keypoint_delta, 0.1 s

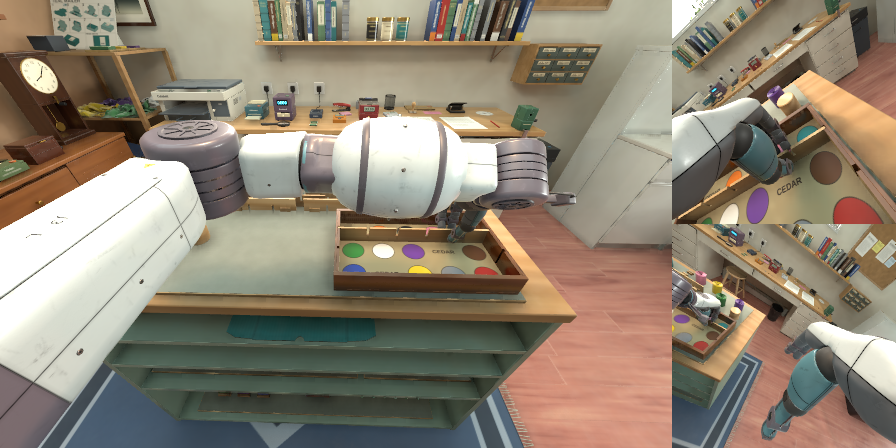R 579 92 209, 0 100 0, 7 0 100, 119, tips 21 -14 152, 30 130 154, 6 130 155. L 275 374 461, -2 100 10, -5 10 -99, 16, tips 21 -40 153, 29 -75 155, 5 -76 154. Base. Head 4 38. Camera 428, 0 61 79, 100 0 0

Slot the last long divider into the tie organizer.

R500500500t500500500i500500500 L490468503500500496500500504t500500500i500499500m500499500 B500500500 E499500
